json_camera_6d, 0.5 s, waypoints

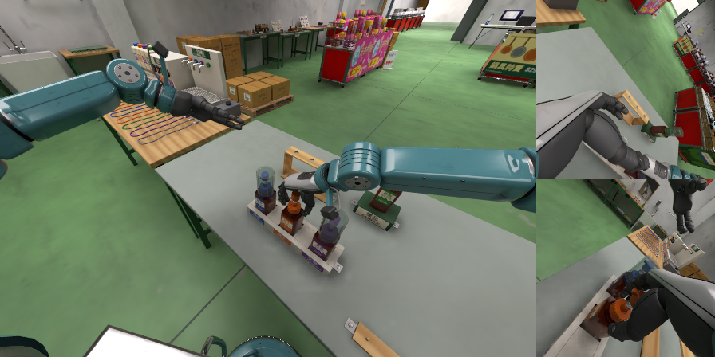R 74 76 497, 0 71 71, -74 -47 48, 49, tips 15 15 124, 24 79 126, 6 78 125. L -93 -150 454, 91 38 -14, -18 7 -98, 80, tips 15 1 125, 24 -94 125, 7 -95 126. Base. Head 12 45. Camera 1343, 0 -71 -70
{"right": {"position": [0.074, 0.076, 0.497], "rotation": [-0.671, 0.524, -0.525, -0.742, -0.473, 0.476], "gripper": 0.049, "thumb": [0.015, 0.015, 0.124], "index": [0.024, 0.079, 0.126], "middle": [0.006, 0.078, 0.125]}, "left": {"position": [-0.093, -0.150, 0.454], "rotation": [0.365, -0.922, -0.132, -0.180, 0.069, -0.981], "gripper": 0.080, "thumb": [0.015, 0.001, 0.125], "index": [0.024, -0.094, 0.125], "middle": [0.007, -0.095, 0.126]}, "base": [0.000, 0.000, 0.000], "head": [0.210, 0.778]}

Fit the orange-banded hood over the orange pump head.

{"right": {"position": [0.074, 0.076, 0.497], "rotation": [-0.671, 0.524, -0.525, -0.742, -0.473, 0.475], "gripper": 0.031, "thumb": [0.015, 0.023, 0.124], "index": [0.024, 0.068, 0.126], "middle": [0.006, 0.069, 0.125]}, "left": {"position": [-0.093, -0.150, 0.454], "rotation": [0.365, -0.921, -0.132, -0.180, 0.069, -0.981], "gripper": 0.080, "thumb": [0.015, 0.000, 0.125], "index": [0.024, -0.095, 0.125], "middle": [0.007, -0.095, 0.126]}, "base": [0.000, 0.000, 0.000], "head": [0.210, 0.778]}
